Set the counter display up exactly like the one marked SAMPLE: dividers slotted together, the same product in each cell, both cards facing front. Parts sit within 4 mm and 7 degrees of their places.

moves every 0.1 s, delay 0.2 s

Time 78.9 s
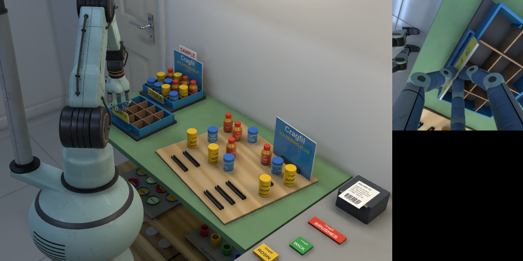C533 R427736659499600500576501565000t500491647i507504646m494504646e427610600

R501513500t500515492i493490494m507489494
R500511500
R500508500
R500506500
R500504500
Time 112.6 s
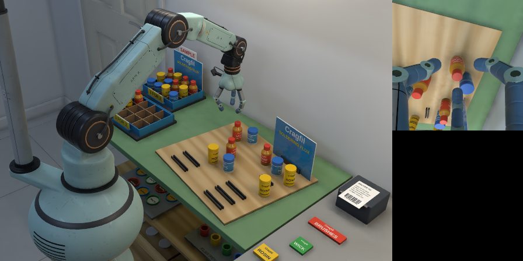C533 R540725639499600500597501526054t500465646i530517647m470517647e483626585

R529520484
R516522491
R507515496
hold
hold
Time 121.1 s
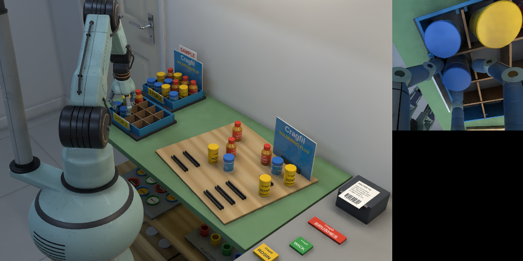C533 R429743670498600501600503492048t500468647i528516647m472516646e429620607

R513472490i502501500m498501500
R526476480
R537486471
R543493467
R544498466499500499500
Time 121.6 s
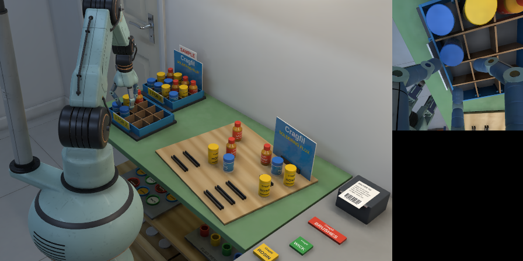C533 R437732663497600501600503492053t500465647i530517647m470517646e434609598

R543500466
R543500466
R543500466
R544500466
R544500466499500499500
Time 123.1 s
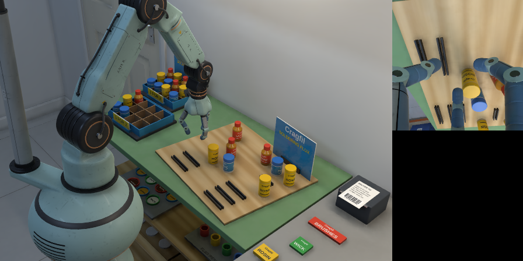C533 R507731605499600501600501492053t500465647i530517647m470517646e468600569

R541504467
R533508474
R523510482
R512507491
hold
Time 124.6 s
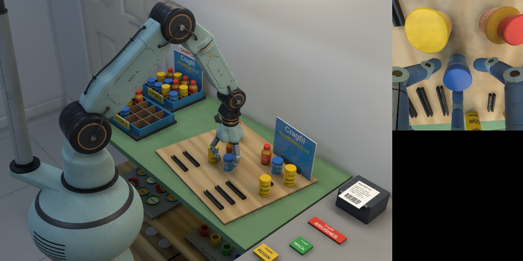C533 R529744587500600500600500492053t500465647i530517647m470517646e484610565

Rt500512500i489494500m510494500
Rt500512500m510494500
Rt500503499i496498499m503498499
Rt500505497i493496496m507496497
R500500500t500510495i488493493m512493494
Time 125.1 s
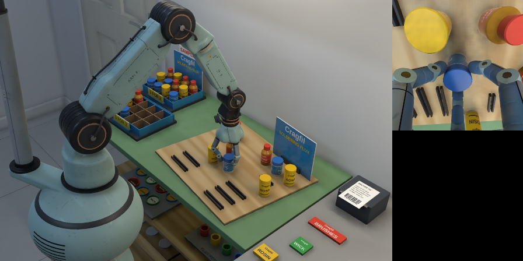C533 R529744586500600500600500492037t500474647i522513647m477514647e484610565

Rt500511496i487492494m514492494
hold
hold
hold
R500493500
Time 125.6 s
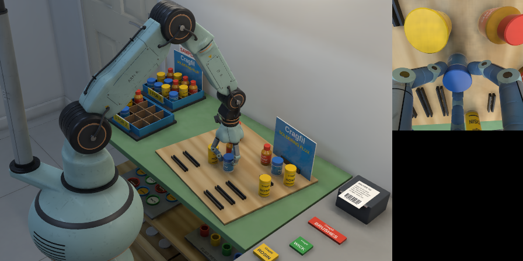C533 R529744586500600500600500492034t500475646i521512646m478513646e484610565

R500485500
R499475500
R497466502
R492457508
R485456515
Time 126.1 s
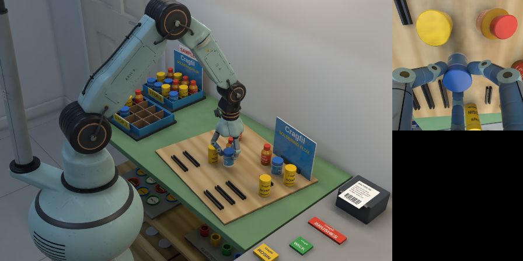C533 R528734587500600500600500492034t500475646i521512646m478513646e479604563

R474471526
R465489535
R461498539i488493495m512491494
R461499539
R461499539
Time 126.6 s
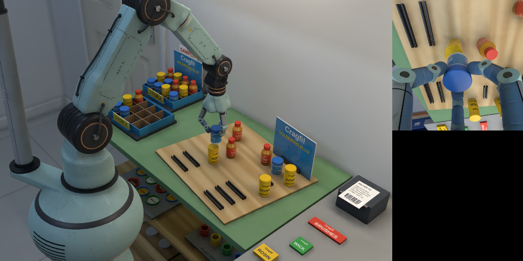C533 R514722602500600500600500492034t500475646i521512646m478513646e465596566

R461500538
R460500539
R460500539
R461500539
R461500539
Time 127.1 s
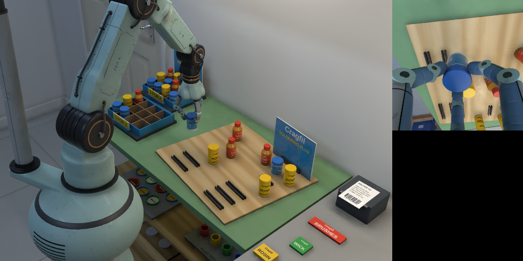C533 R493721624500600499600499492034t500475646i521512646m478513646e456597575

R461500539
R460500539
R460500538
R460500538501500501500
R461501539
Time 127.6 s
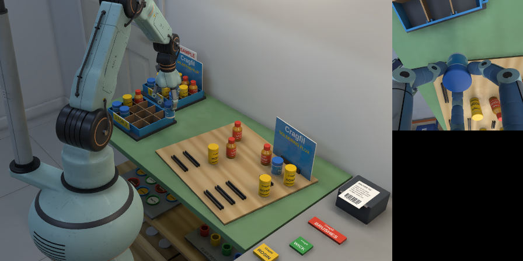C533 R472721645501600499600499492034t500475646i521512646m477513646e447601586

R461502539
R461503538
R461505538
R461510538
R465516535
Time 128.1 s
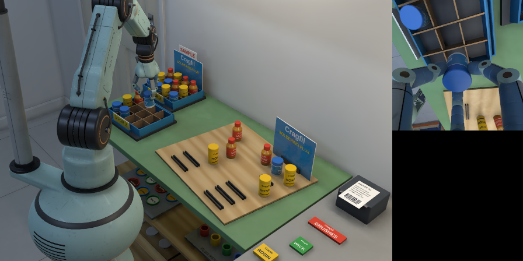C533 R451723667500600499600500492034t500475646i521512646m477513646e438610598

R475521525
R486522514
R495514505
R498505501
hold
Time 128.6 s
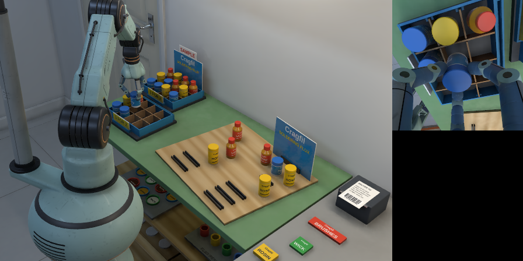C533 R440732679500600499600500492034t500475646i521512646m477513646e433621607

hold
R500509500
R500518501500500501500
R500522501
R500522500
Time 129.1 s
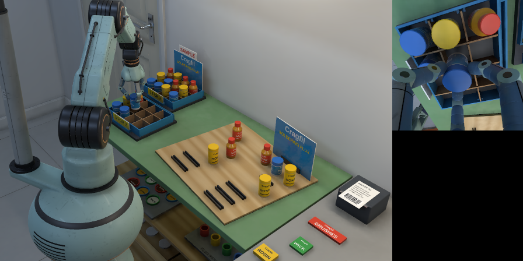C533 R440736679499600500600501492034t500475646i521512646m477513646e433623609

R500517500
R500511500t500508497i492495497m509493496
R500505500t500503499i497498499m503498499
Rt500499500i501500500m499501500
Rt500497500i503502500m497502500
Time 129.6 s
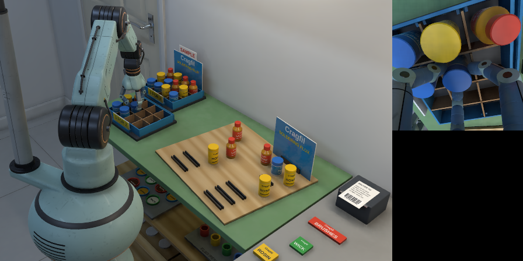C533 R440744679499600500600501492035t500474646i521512646m477513646e433628611

Rt500495500i504502500m496502500
Ri503502500
Ri503502500
Rt500499500
Rt500499500i502501500m499501500
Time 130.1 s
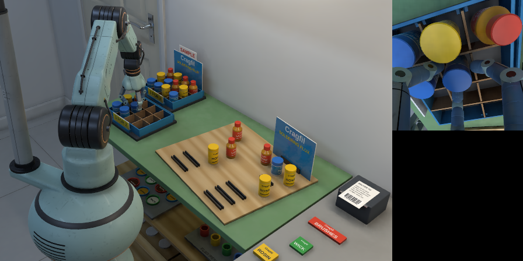C533 R440744679499600500600501492046t500469646i526515646m473515646e433628611

hold
Ri501501500
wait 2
R500493500
R501485499t500498500i502501500m498501500
R504476496
R509470491
R519469481
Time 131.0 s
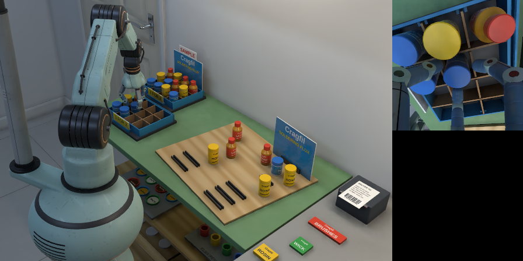C533 R440740679499600500600501492050t500467646i529517646m471517646e434624609

R528473471
R534480466
R537487463
R539493462
R539496462
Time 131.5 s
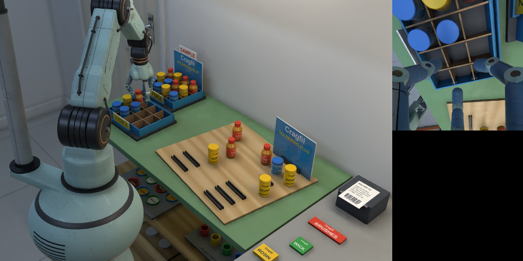C533 R453726665499600501600501492052t500466647i530517646m470517646e440609596

R538498462499500499500
R538499461
R538500462
R539500461
R539500461
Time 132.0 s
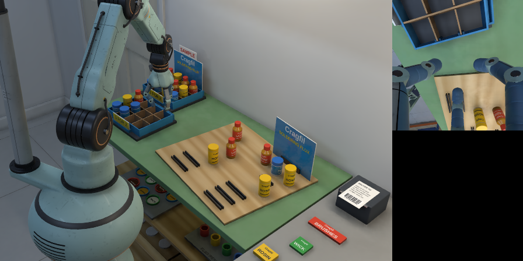C533 R473724643499600500600501492052t500466647i530517646m470517646e449601585

R538500462
R537501462
R538501462
R539502461
R538503461
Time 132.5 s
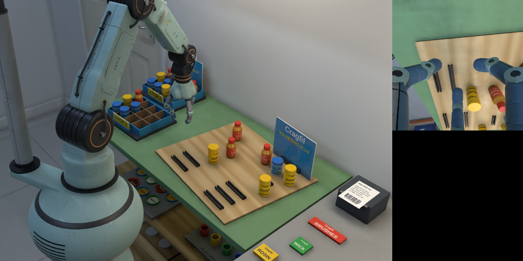C533 R493724622499600500600501492052t500466647i530517646m470517646e459598574

R538506461499500499500
R536509464
R527514474
R517517484
R508512492
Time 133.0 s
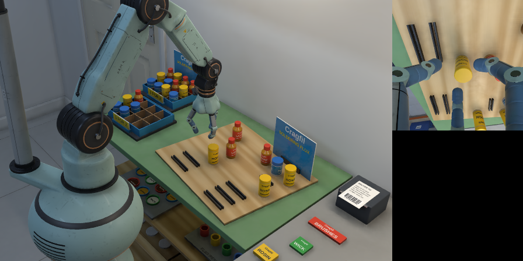C533 R513728601499600500600501492052t500466647i530517646m470517646e469599567

R502504498500500499500
hold
hold
R500508500
R501517500
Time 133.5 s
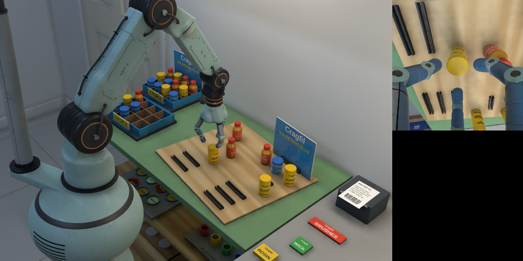C533 R516732598500600500600500492052t500466647i530517646m470517646e471601567

R501520500
R500519500
R500515500
R500510500
R500504501
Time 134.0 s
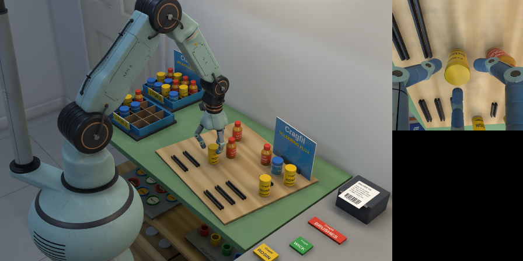C533 R516740598500600500600500492052t500466647i530517646m470517646e476606571

hold
hold
Rt500506500i495497500m505497500
Rt500512500i490494500m510494500
Rt500512500i490494500m510494500
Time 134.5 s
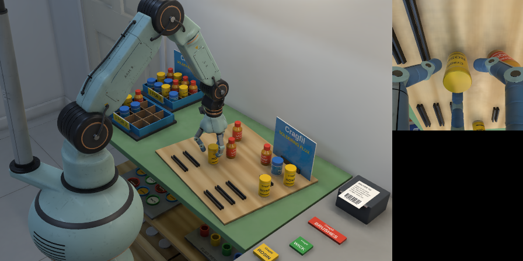C533 R516742598500600500600500492050t500467647i529517646m471517646e476607571

Rt500502500i498499500m502499500
Rt500503498i495497498m505497498
R500501500t500507497i492495496m509495496
Rt500507497
Rt500508497i492496496m509494496
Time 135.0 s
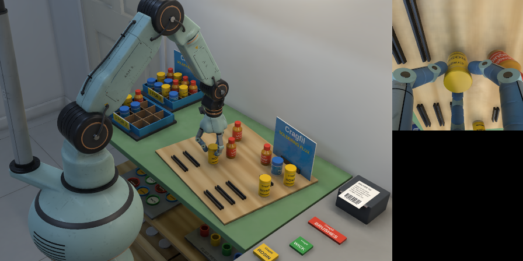C533 R516742598500600500600500492034t500476646i521512646m478513646e476607571

Ri492496497
hold
hold
R500493500
R499486500
R496478505
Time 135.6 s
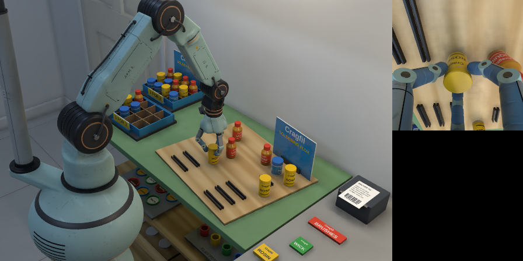C533 R516742598500600500600500492033t500476646i521512646m478513646e476606571

R491473513
R481475524
R473481534t500508497i491495496m510493495
R469487540t500510497i489494496m512492495
R468491542t500511496i488493495m513491494
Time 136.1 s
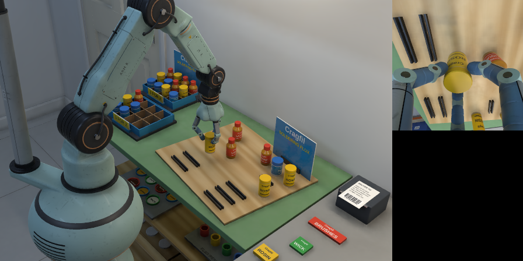C533 R510730605500600500600500492033t500476646i521512646m478513646e466600571

R468495542
R468497542
R467498542
R467500542
R468500541
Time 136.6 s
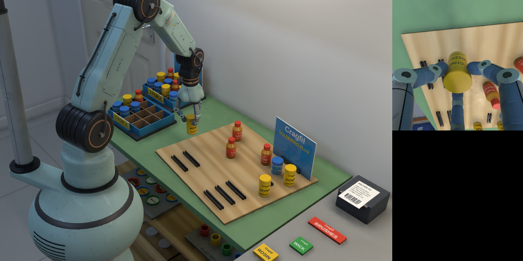C533 R493726629501600499600499492032t500476646i521512646m478513646e457602581

R468500541
R467500542
R468500542
R468500541
R467500542
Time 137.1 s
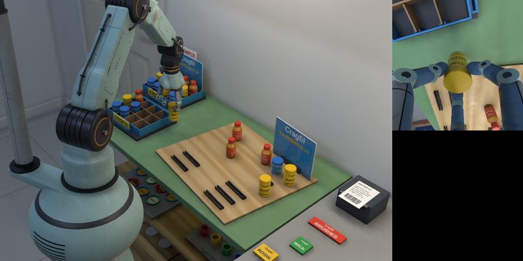C533 R476727652501600499600499492032t500476646i521512646m478513646e449608593

R467501542
R468501541
R469502541
R469504540
R475508531
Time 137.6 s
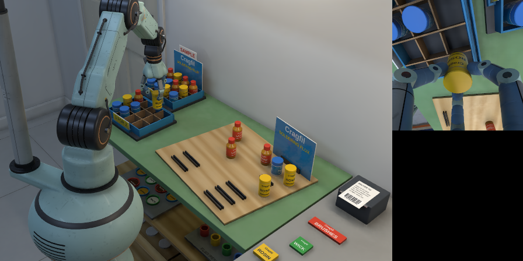C533 R459727675501600499600499492032t500476646i521512646m478513646e441620605

R483510521m512490494
R492507511
hold
hold
R501500499501500501500
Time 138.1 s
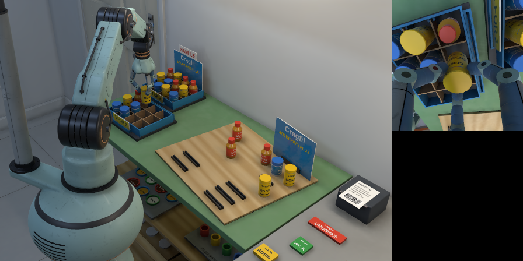C533 R450731688500600499600499492032t500476646i520512646m478512646e437629612

hold
hold
R500508500
R499517500501500500500
R500521501
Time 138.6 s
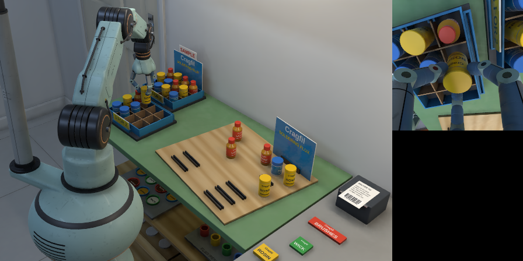C533 R450731688500600500600500492032t500476646i520512646m478512646e438630612

R500520500
R500516500
R500510500t500508497i492495497m510493496
R500505500t500503499i497498499m503498499
Rt500499500i501501500m499500500
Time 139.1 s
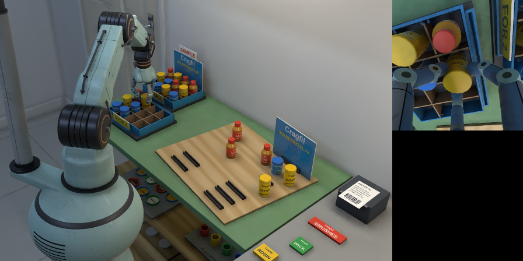C533 R450741688500600501600500492032t500476646i520512646m478512646e438634614

Rt500497500i503502500m497501500
Rt500495500i504502500m496502500
Rt500493500i505503500m495503500
Rt500495500m497502500
Rt500498500
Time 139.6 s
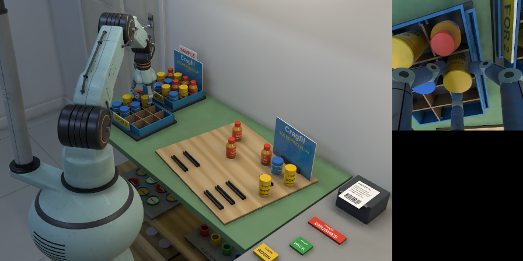C533 R450742688500600501600500492041t500471647i524514646m474514646e438634614

hold
hold
R500491500
R501482499t500498500i503501500m498502500
R504475494
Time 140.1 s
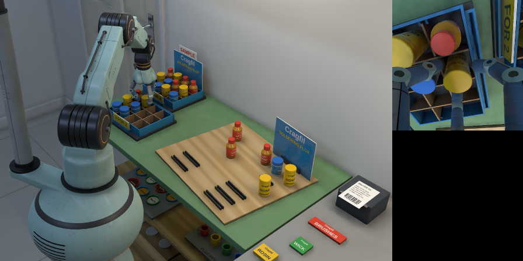C533 R450740688500600501600500492047t500468647i527516646m472515646e438634613

R510472488t500498500
R520474477
R529479466
R533486461
R535491459
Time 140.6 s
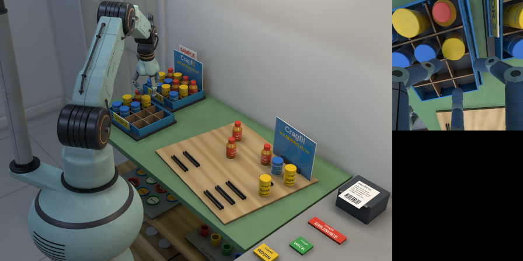C533 R458727678500600502600501492052t500466647i530517646m470517646e442619605

R535495458
R535497458
R534499459
R534500459
R535500459
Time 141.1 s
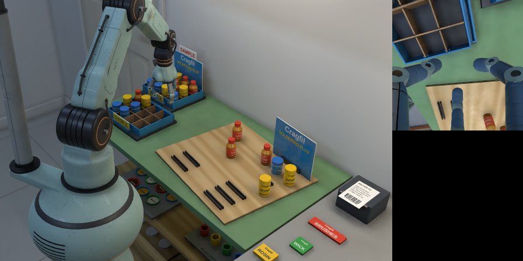C533 R476724655499600502600501492052t500466647i530517646m470517646e450607592

R535500459
R535500458499500499500
R534500459
R535500459
R535500459
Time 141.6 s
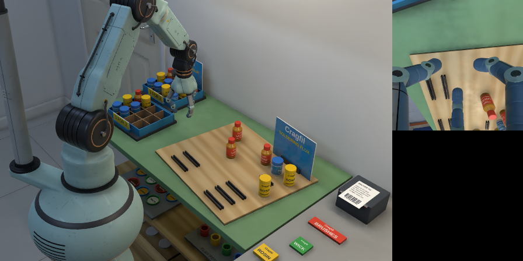C533 R494724632500600502600501492052t500466647i530517646m470517646e458601580

R534500459
R535500458
R535500459
R535500458
R535500458498500499500
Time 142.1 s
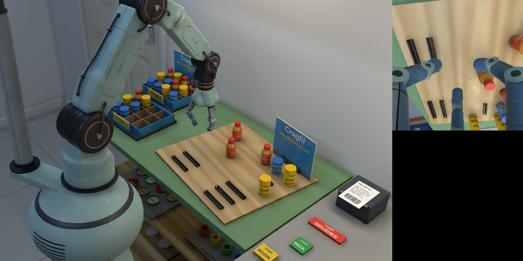C533 R513724609499600502600501492052t500466647i530517646m470517646e467599569

R534500459
R534500459
R534500459
R534500459
R535501459
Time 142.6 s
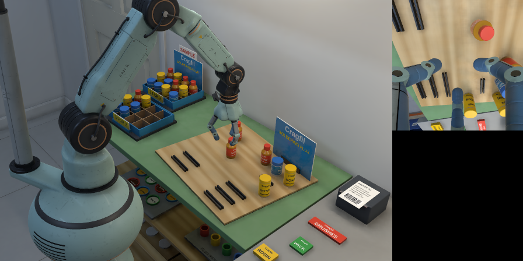C533 R531724585499600501600501492053t500466647i530517646m470517646e475600559

R535502458
R535503458
R534506459
R532510461
R524514471
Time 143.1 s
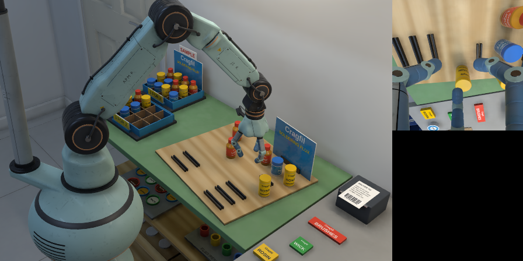C533 R549726562499600501600501492053t500466647i530517646m470517646e486605549

R515517482
R507512492
hold
hold
hold
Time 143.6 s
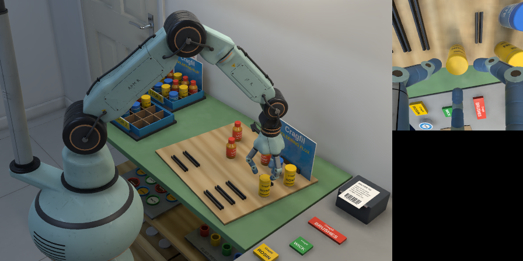C533 R556732553500600501600500492053t500466647i530517646m470517646e493611545

hold
R500508501
R499516501
R499520500
R499519500
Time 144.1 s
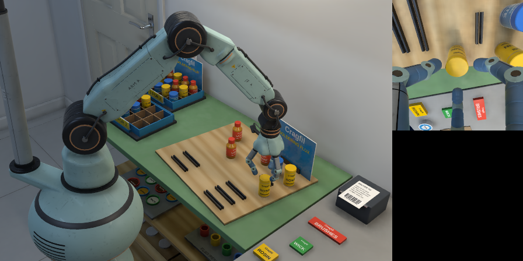C533 R556735553500600500600500492053t500466647i530517646m470517646e494612545

R500515500
R500510500
R500505500
hold
hold
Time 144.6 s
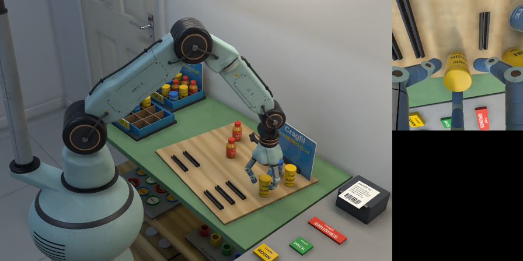C533 R556742553500600500600500492053t500466647i530517646m470517646e497616546

Rt500506500i495498500m505498500
Rt500512500i490495500m510495500
Rt500512500i490495500m510494500
Rt500505500i495497500m505497500
Ri499500500m500499500
Rt500505498i495497498m505496498
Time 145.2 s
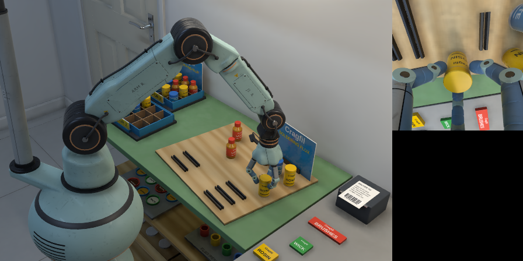C533 R556742553500600500600500492035t500476647i522513647m478513647e497616546

Rt500510496i490494495m511493495
Rt500512495i487492494m515491493
hold
Rm514492494
hold
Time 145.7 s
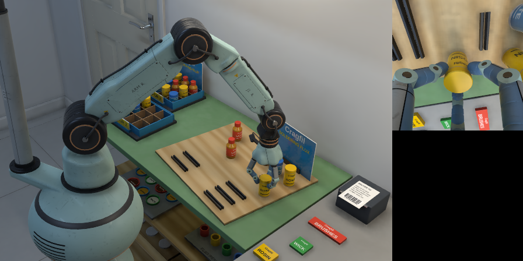C533 R556742553500600500600500492032t500477646i521512646m478513646e497616546

Rm513492494
hold
hold
R500493500
R499486501
R494478505
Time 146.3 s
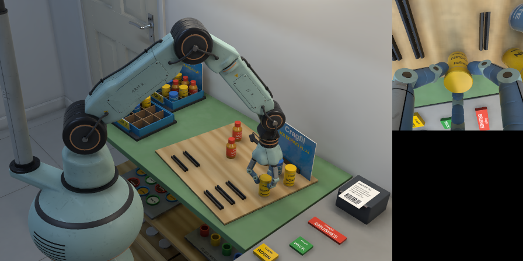C533 R556741553500600500600500492032t500477646i521512646m479513646e496616546

R487473510
R477475519
R467480528
R462486534
R461491535
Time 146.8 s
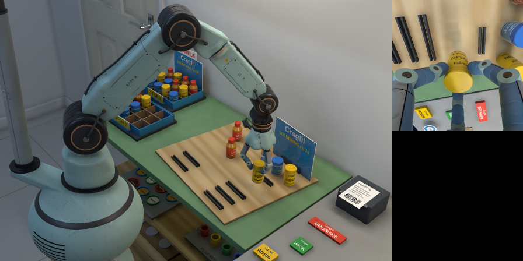C533 R547729562500600500600500492032t500477646i521512646m479513646e486605549

R460495534
R459498534
R459499535
R460499535
R460500535
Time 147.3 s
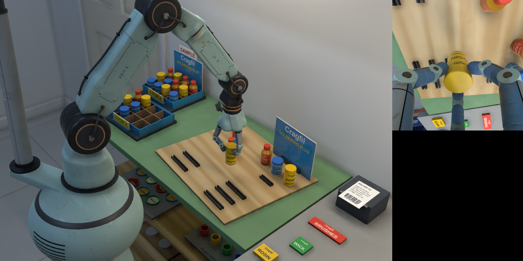C533 R525726581501600500600499492032t500477646i521512646m479513646e473598558

R460500535
R459500535
R459499535
R460500535i487494495m513491494
R460500535
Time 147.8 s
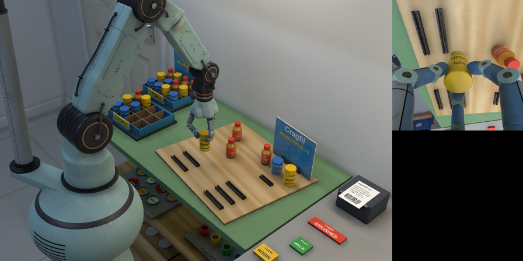C533 R504726601501600499600499492032t500477646i521512646m479513646e462595566

R460500534501500501500
R459500534
R459500535
R460500535
R460500535
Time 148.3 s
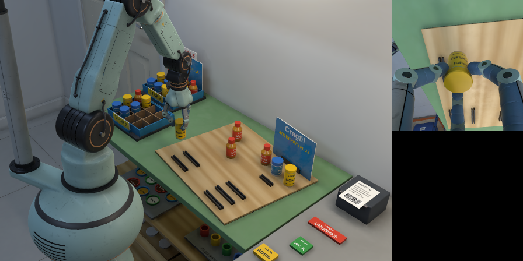C533 R482726620501600500600499492032t500477646i521512646m478513646e452595575

R460500535
R460499535
R459500535
R459501534
R460501534
